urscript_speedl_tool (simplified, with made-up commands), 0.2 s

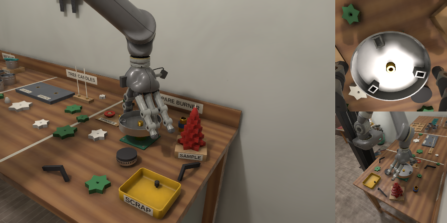R -70 363 692, 1 100 -1, 60 -1 -80, 152, tips 0 -91 175, 30 123 158, 0 88 178, -30 124 157. Camera 1239, 2 43 90, 100 -5 0

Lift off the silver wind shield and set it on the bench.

speedl(in_tool([0.000, 0.000, 0.000, 0.00, 0.00, 0.00]), a=5)
rq_move(21)
set_thumb([0.000, 0.040, -0.001])
set_index([0.000, 0.000, 0.000])
set_middle([0.000, -0.043, 0.001])
set_ring([0.000, 0.000, 0.000])
